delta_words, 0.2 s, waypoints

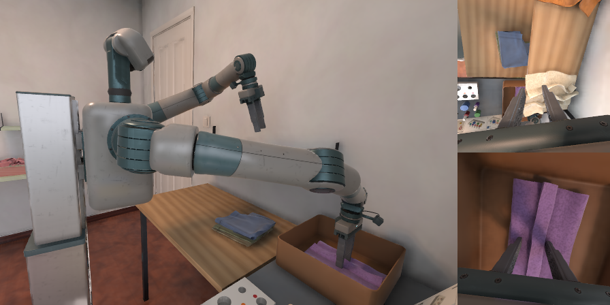R 456 534 747, 0 100 0, -77 0 -64, 55. L 134 64 940, 31 95 10, 53 -26 80, 39. Base. Camera 564, 1 19 98, 100 -4 0

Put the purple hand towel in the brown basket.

R left 3 near 2 close 3 L right 0 B500500500
